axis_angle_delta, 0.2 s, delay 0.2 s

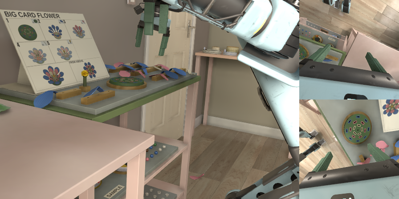R 494 -196 971, 17 -3 -99, 91 -38 17, 110. L 358 187 1056, 0 0 -100, 0 100 0, 110. Base. Camera 121 978 1085, 29 -93 -25, -95 -31 5

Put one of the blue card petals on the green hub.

right position: 0.2 -0.3 -0.1; rotation: 0.85 0.52 -0.04 0.2
left position: 0.2 -0.3 0.0; rotation: 0.84 0.52 -0.12 0.2
base: 4.4 -4.5 -2.9
